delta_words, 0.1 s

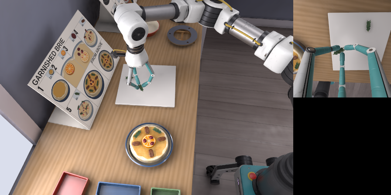R -64 753 603, 0 100 1, 59 0 81, 14, tips 0 -13 199, 11 7 199, -12 7 199. Camera 841, -4 81 58, 100 5 0

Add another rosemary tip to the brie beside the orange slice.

R right 28 near 80 cw 19 close 14t500505498i494496498m507495497
